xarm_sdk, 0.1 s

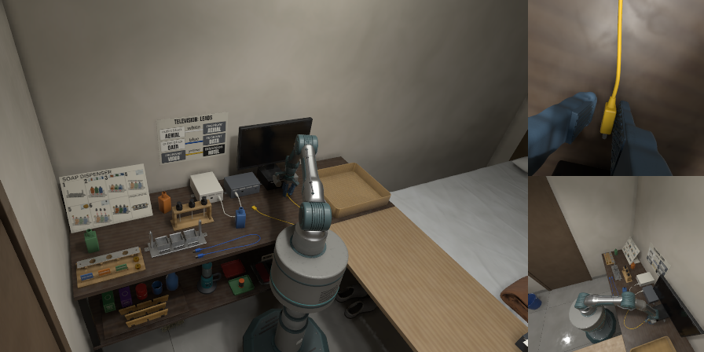R 587 -315 12, 0 4 -100, 13 99 4, 24. Base. Camera -753 919 1454, 64 -50 -59, -55 -83 10
arm.set_servo_cartesian([587.1, -314.9, 12.2, 177.7, -0.6, 172.3])
arm.set_gripper_position(225)
base.move(0.0, 0.0, 0.0)

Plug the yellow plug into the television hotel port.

arm.set_servo_cartesian([587.7, -312.2, 22.0, 178.1, -0.6, 172.3])
